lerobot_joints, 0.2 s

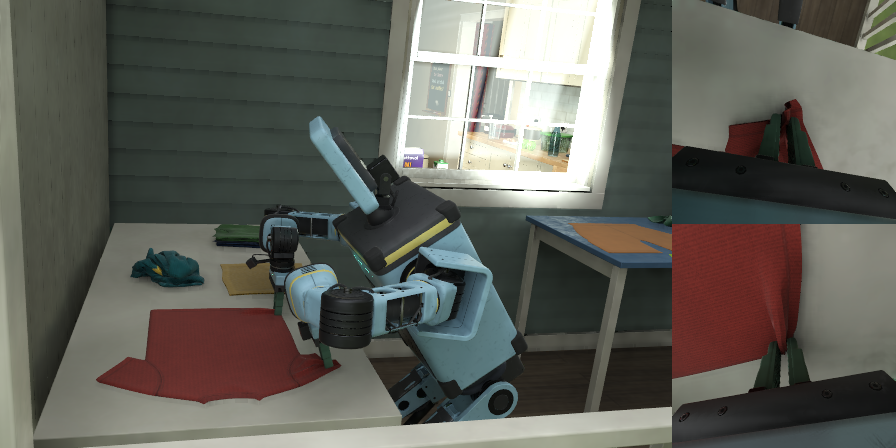R joints 114 49 -79 138 85 -97 88, 365 -180 814, 3 0 -100, 0 -100 0, 11. L joints 133 40 -101 136 108 -80 92, 297 139 816, -29 0 -96, 0 100 0, 11. Torso joints 291. Base. Camera 665 1451 1514, -26 -93 -26, -97 25 8
{"right_j1.pos": 113.8, "right_j2.pos": 49.1, "right_j3.pos": -79.5, "right_j4.pos": 138.4, "right_j5.pos": 85.3, "right_j6.pos": -96.6, "right_j7.pos": 88.3, "right_grip.pos": 10, "left_j1.pos": 133.1, "left_j2.pos": 40.2, "left_j3.pos": -101.4, "left_j4.pos": 135.8, "left_j5.pos": 107.7, "left_j6.pos": -80.2, "left_j7.pos": 92.3, "left_grip.pos": 10, "t1.pos": 291.1, "forward.pos": 0.0, "left.pos": 0.0, "turn_left.pos": 0.0}

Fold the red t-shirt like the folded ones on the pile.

{"right_j1.pos": 113.3, "right_j2.pos": 48.8, "right_j3.pos": -79.7, "right_j4.pos": 138.5, "right_j5.pos": 84.5, "right_j6.pos": -96.1, "right_j7.pos": 88.8, "right_grip.pos": 7, "left_j1.pos": 133.0, "left_j2.pos": 39.8, "left_j3.pos": -101.8, "left_j4.pos": 135.9, "left_j5.pos": 107.0, "left_j6.pos": -80.2, "left_j7.pos": 92.8, "left_grip.pos": 6, "t1.pos": 290.9, "forward.pos": -0.2, "left.pos": -0.1, "turn_left.pos": 0.0}
